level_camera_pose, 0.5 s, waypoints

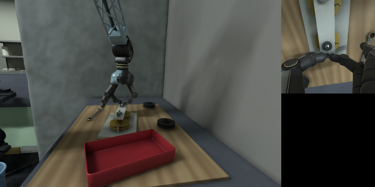R -90 202 681, 0 100 0, -100 0 9, 8, tips 0 -18 159, 30 95 176, 0 14 161, -30 105 172. Camera 299, 1 21 98, 100 -2 0
R478551420500600500400500509008t500500500i500500500m500500500r500500500

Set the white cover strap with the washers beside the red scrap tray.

R477551420500600500400500509020t500494499i500518490m500507500r500514490
